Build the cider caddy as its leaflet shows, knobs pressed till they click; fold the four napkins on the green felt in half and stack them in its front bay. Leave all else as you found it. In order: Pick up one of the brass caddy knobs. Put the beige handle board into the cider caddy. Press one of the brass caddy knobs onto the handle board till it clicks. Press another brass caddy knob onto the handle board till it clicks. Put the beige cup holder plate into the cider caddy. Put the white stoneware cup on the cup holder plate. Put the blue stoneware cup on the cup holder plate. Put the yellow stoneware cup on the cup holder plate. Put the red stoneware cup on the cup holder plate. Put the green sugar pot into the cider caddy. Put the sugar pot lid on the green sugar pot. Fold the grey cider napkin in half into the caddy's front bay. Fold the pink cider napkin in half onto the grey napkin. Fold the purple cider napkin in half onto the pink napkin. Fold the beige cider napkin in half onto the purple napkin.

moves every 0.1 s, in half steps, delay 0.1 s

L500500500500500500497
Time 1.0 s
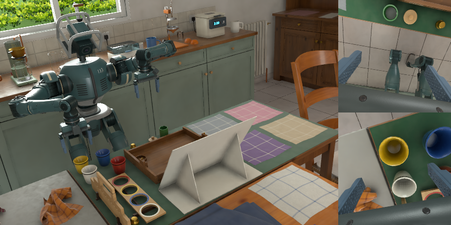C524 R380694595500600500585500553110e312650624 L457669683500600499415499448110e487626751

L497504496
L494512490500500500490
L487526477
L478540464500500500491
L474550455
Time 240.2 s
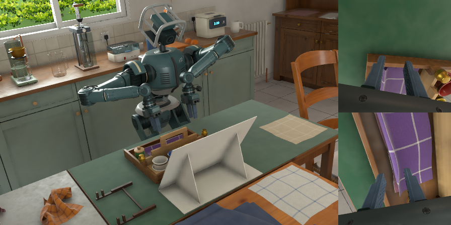C524 R470704644519597482554475420033e385656661 L516704674509597476554475419033e569620725

B503537500
B502537500
B502537500
B502536499
B502534499
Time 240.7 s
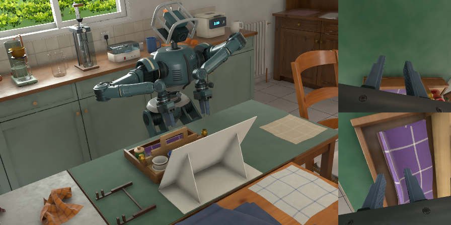C524 R490704656519597482554475420033e406656673 L536704685509597476554475420033e590620737

B502532500
B502529500
B502526500
B502522500
B501519500
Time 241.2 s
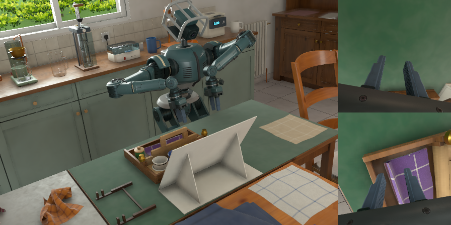C524 R503704664519597482554475420033e419656681 L549704693509597476554475419033e603620745

B501515500
B501510500
B500505500
hold
B500501500
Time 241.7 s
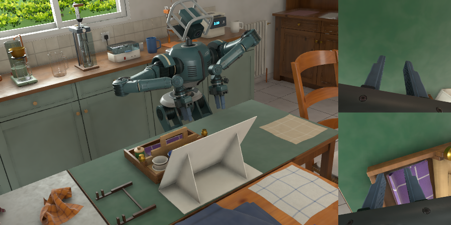C524 R509704667519597482554475420033e423656683 L555704696509597476554475419033e608620747

hold
B501503500
B500504500
B500505500
B500505500
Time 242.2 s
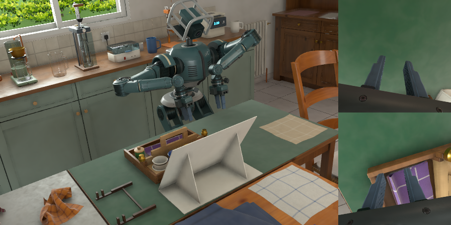C524 R510704667519597482554475420033e425656684 L556704697509597476554475419033e609620748

B501506500
B501507500
B500508500
B500508500
B501509500
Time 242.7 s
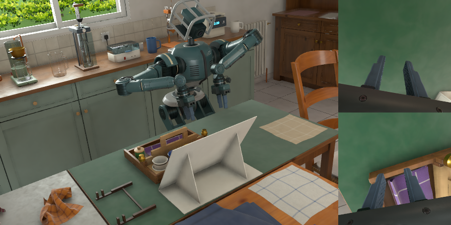C524 R513704669519597482554475420033e428656686 L559704699509597476554475419033e612620750

R500500500 B501509500
B501510500
B500510500
B500510499
B501510500
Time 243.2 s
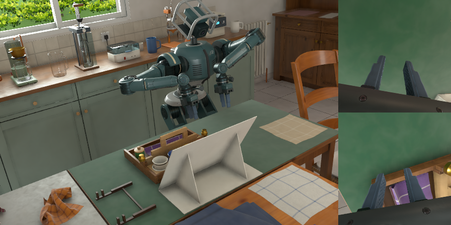C524 R517704672519597482554475420033e433656689 L563704701509597476554475419033e617620753

B501511500
B501511500
B501511500
B501510500
B500510500
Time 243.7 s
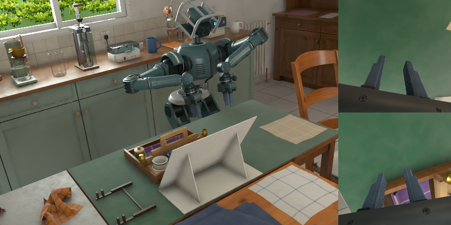C524 R522704675519597482554475420033e437656691 L568704704509597476554475419033e621620755

B500510500
B501510500
B501509500
B501509500
B500508500
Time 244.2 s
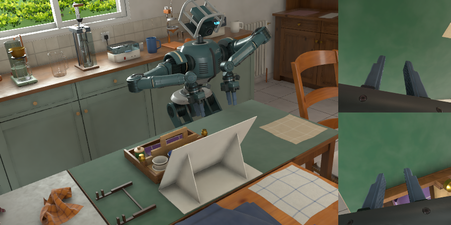C524 R527704677519597482554475420033e441656694 L573704706509597476554475419033e626620758

B500507500
B500507500
B501506500
B501505500
B500504500
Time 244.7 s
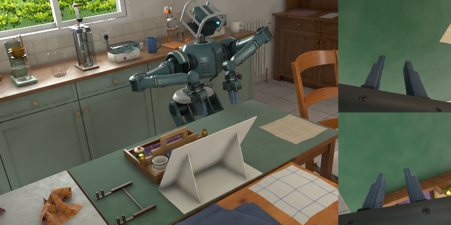C524 R530704679519597482554475420033e445656696 L576704709509597476554475419033e630620760

B500504499
hold
B500502500
hold
hold
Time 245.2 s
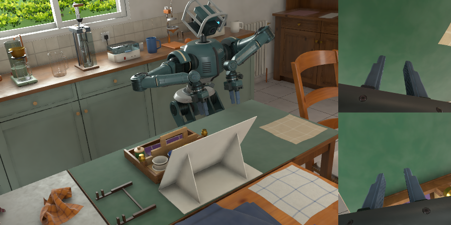C524 R531704680519597482554475419033e446656697 L577704709509597476553475419033e630620760

hold
hold
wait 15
B500499501
B502493504
B505484509
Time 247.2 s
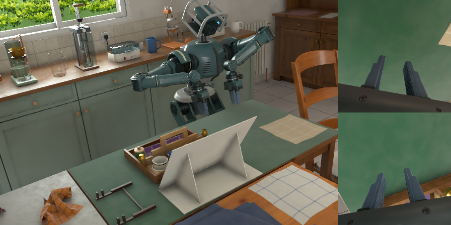C524 R531704680519597482554475420033e446656697 L578704709509597476554475419033e631620760

B508477513
B509474514
B508476513
B506483510
B503492505
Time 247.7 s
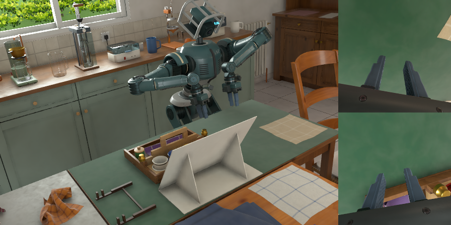C524 R529704669520597483558475422033e443656681 L574704701510597476557475422033e624620754

B505495505
B511490510
B519482517
B523478520
B520481518
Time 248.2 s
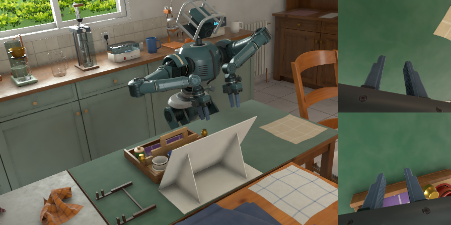C524 R533704661520597484561475425033e447656667 L576704694511597477561475424033e624620749

B511489511
hold
hold
hold
hold
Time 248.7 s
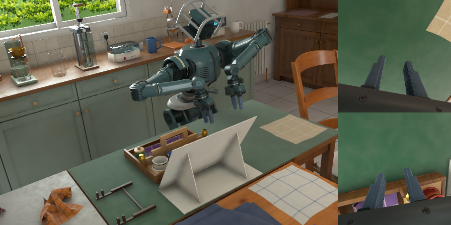C524 R535704655521597485563475426033e449656662 L578704690512597477563475426033e624620747

hold
R502500501 L502500501
R509500500 L509500500
R518500500502500501500 L519502498502500501500
R534502500504502502500 L536502496504502502500
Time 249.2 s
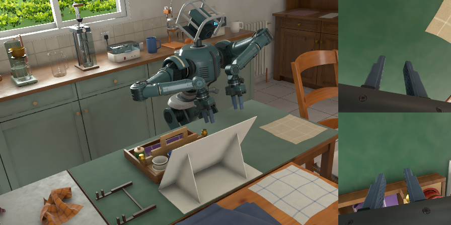C524 R536704655521597485563475426033e450657661 L579704690512597477562475426033e625620747

R550502499504504502503 L552502495504502502503
R562504498503504504500 L564504495503504504500
R570504500504502505500 L570504496504504505503
R574502500505502503500 L575504494505504503500
R575502498505504503503 L575504494505504503500
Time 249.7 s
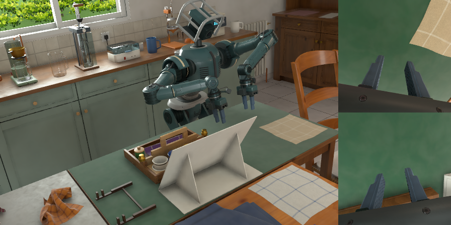C524 R554705655517598489561481423036e470659652 L597705688508598481561480423037e636625755

R573502498504504502500 L575504494504502505500
R574502500504504502500 L575504494504502505503
R574502500505504503500 L575502494505504503500
R572504499504504505503 L573502493505504503500
R573504498504504505500 L573502493505504503500
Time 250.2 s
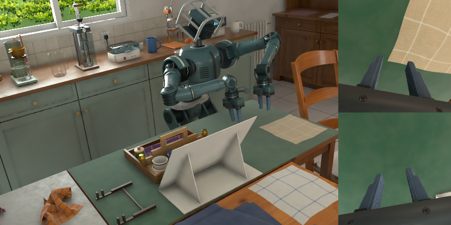C524 R574706655513599493559486420042e493661648 L618706686504599485559486420040e643631761

R575504498504502502500 L574504496505504503503
R572502499504502502500 L575504494504502505500
R572502499504504502503 L573504493504502505500
R572502499505504503500 L575504494505504503500
R573504498505504503500 L575504494505504503503
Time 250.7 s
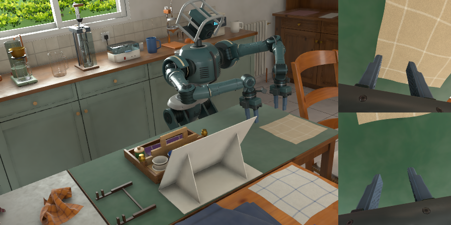C524 R592707654510599496557491418045e510661650 L636707684500599490557491418043e646636763

R575504498504504502500 L575502494504504502500
R574502500504504502503 L575502494504504502500
R572502499504504502500 L573502493505504503500
R573502498504502502500 L573504493505502503503
R566502498504502502500 L566504494504502502500
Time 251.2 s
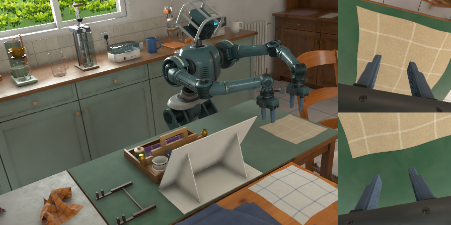C524 R613707654507600501554497416048e532660659 L657707682497600494554497416049e645642760

R556502500504504502500 L559502495504502502500
R539502498 L543502495504502502500
R523500499 L524500497
R510500498500500500500 L512500499
hold
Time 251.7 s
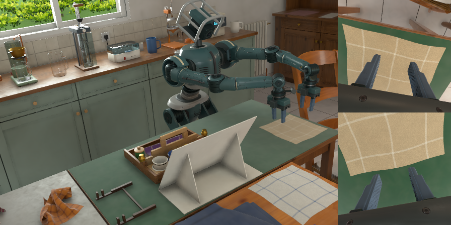C524 R624708654505600503553500415048e548657671 L668708681495600497553500415049e640648751

hold
hold
R500506500 L500504500
R500514500 L501512498
R500526500 L503526499
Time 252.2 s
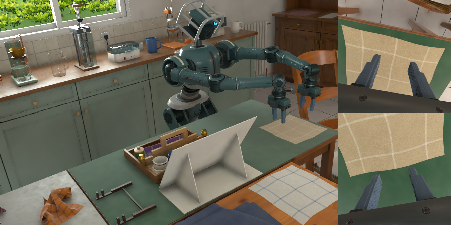C524 R624709654505600503553500415048e549657672 L669709681495600497553500415049e640648751

R502536501 L502536501
R501544503 L502542501
R501546503 L503544499
R499544502 L501542498
R500538500 L499540497
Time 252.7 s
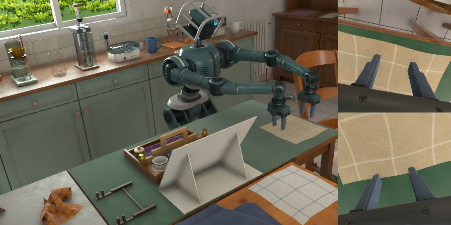C524 R624719654505600503553500415048e549662673 L669719681495600497553500415049e639654750

R500530500 L501530498
R502522501 L500524500
R500518500 L502518501
R500516500 L502516501
R500514500 L500514500
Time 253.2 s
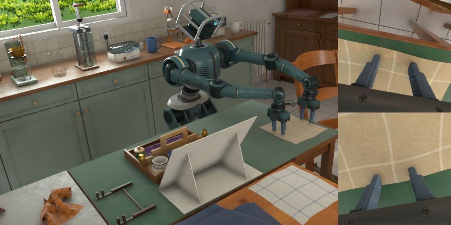C524 R624727654505600503553500415048e550666674 L669727681495600497553500415049e638659749

R500512500 L498512499
R500510500 L500508500
L500508500
hold
hold
R500504500500500500495 L500508500502502501493
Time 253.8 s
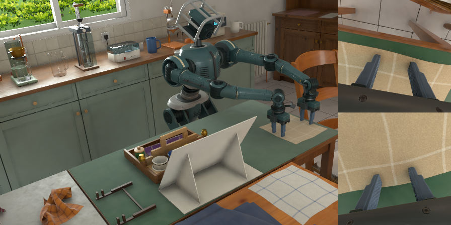C524 R624728654506600503553500415048e550667675 L669728681496600497553499415049e638660748

hold
L497506501501500503490
hold
R501504498500500500494 L498506504502500501504
hold
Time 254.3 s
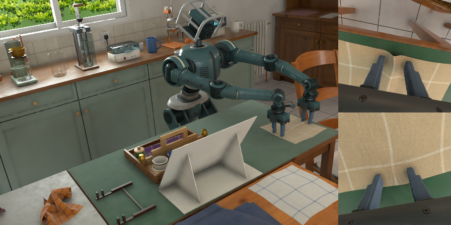C524 R624728655505600503553500415043e550667674 L669728681495600496553499415034e637660748

hold
hold
R500504500500500500495 L500506500499500502493
hold
R501504498 L499506502502500501500
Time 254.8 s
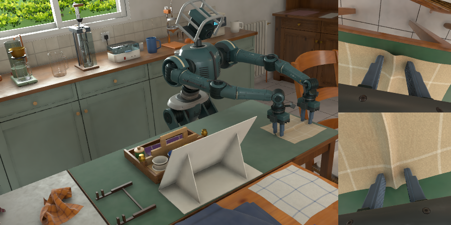C524 R624728655505600503553500415032e550667674 L669728681495600496552499415032e638660749

hold
hold
R501504498500500500494 L499506502502500501495
hold
hold
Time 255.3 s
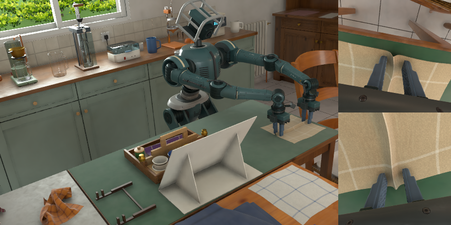C524 R624728655505600503553500415027e550667675 L669728681495600497552499415027e637660748

hold
R500504500500500500494 L499506502500500500494
hold
hold
hold
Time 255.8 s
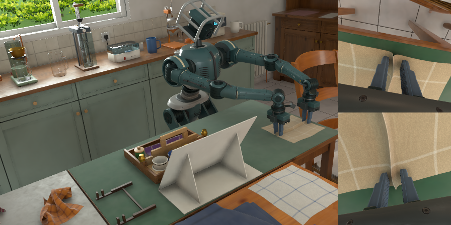C524 R624728655505600503553500415021e550667675 L669728681496600496552499415021e638659749

R501504498500502500495 L499506502501500503494
hold
hold
R500504500
R500504500500500500494 L500506500502500501495
hold
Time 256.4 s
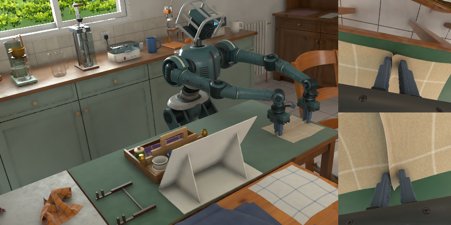C524 R624728655505600503552500415016e550667675 L669728681495600496552499415015e638660749

hold
hold
R501504498500500500497 L499506502500500500497
L499506502500500500497
hold
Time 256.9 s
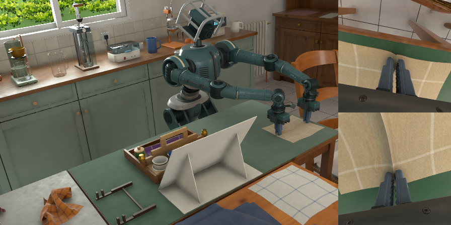C524 R624728655505600503553500415005e550667675 L669728681495600496552499415005e638660749

hold
R500502500500500500495 L500506500502500501495
hold
hold
hold
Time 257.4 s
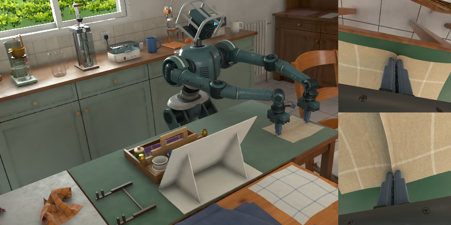C524 R624728655505600503553500415002e550667674 L669728681495600497552500415002e637660748

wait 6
R501500498 L500502500
R501498498 L500500500
R500492500 L500494500
R500486500 L500486500
R500480500 L500478500
R500476500 L500474500
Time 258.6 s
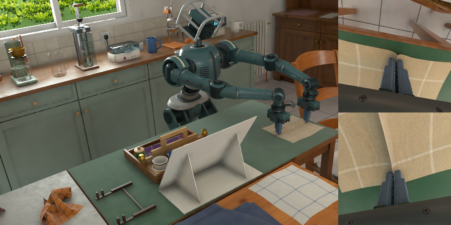C524 R624727655505600503553500415002e549666674 L669726681495600497552500415002e638659748

R500472500 L499470502
R500468500 L499464502
R499462502 L499460502
R498460504 L497458501
R498456504 L499454502
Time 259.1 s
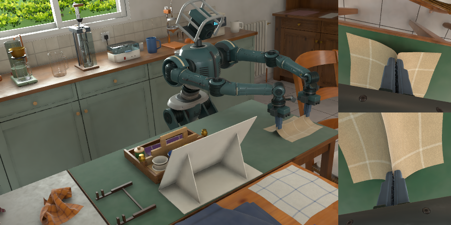C524 R624717655505600503552500415002e548661672 L669716681495600497552500415002e640652751

R498452504 L498452504e503464511
R498452504 L497450505e504466513
R498454504 L498450504e500470509
R496454503 L498452504
R496450503 L496450503
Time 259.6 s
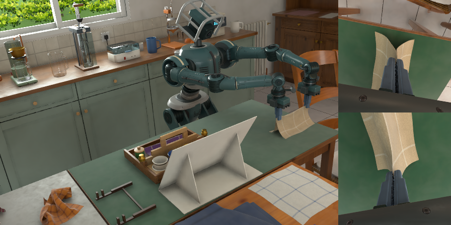C524 R624705656505600503553500415002e548655671 L669703682495600497552500415002e640644753

R498454504 L494454503500498500500
R495456504 L492456503
R487460504 L482462504
R477464501500498500500 L470468505498498499500
R468472501 L456476506
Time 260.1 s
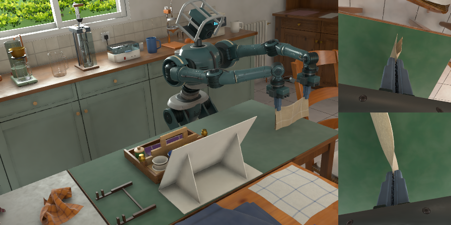C524 R621693657505600503553500415002e545649668 L665691683495600497553500415002e642637757

R456478502498496499500 L446482508498496499500
R444484503498496499500 L440488507498496499500
R438488502498496499500 L435490507498496499500
R438492502498496499500 L435490507498496499500
R436492501498494499500 L434490506498496499500
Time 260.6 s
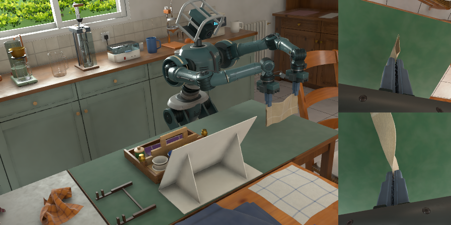C524 R609688657507600501555497417002e532649659 L651687685497600495556497417002e644632763

R436492503 L435492509498496499500
R436490503498496499500 L435492507496496498500
R438490502498494499500 L435490507498496499500e492476507
R436490501498494499500 L434490506498494499500
R436492501498496499500 L433490508498494499500
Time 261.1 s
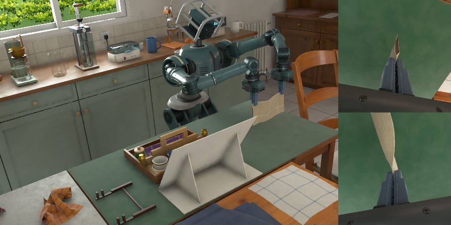C524 R592685658508600499559494420002e515650652 L634685687499600492559495419002e644626766

R436490503498496499500 L435490507498496499500
R436490503498496499500 L435490507498496499500
R436490501498496499500 L435492507496496498500
R438492502498494499500 L435490507496496498500
R443492502 L438490506498496499500
